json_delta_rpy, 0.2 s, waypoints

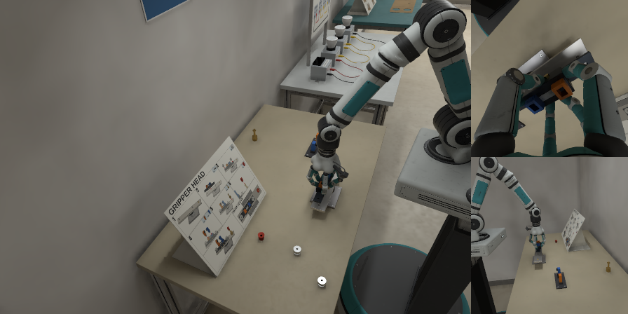R 406 199 109, -1 0 -100, 99 12 -1, 37, tips 0 -28 145, 43 -14 146, 14 22 144, -14 21 145, -46 -15 146. Base. Camera 113 1067 1004, 49 -59 -64, -82 -57 -9

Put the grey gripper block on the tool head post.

{"arm": {"position": {"x": 1.2, "y": -0.4, "z": 0.1}, "grip": 0.13, "thumb": {"thumb_x": 0.0, "thumb_y": 24.6, "thumb_z": -14.8}, "index": {"index_x": -41.0, "index_y": 12.1, "index_z": -21.0}, "middle": {"middle_x": 1.3, "middle_y": -27.9, "middle_z": -13.0}, "ring": {"ring_x": -0.4, "ring_y": -29.0, "ring_z": -14.1}, "little": {"little_x": 40.9, "little_y": 12.9, "little_z": -19.8}}, "base": {"forward": 0.1, "left": -0.1, "turn_left": 0.0}}
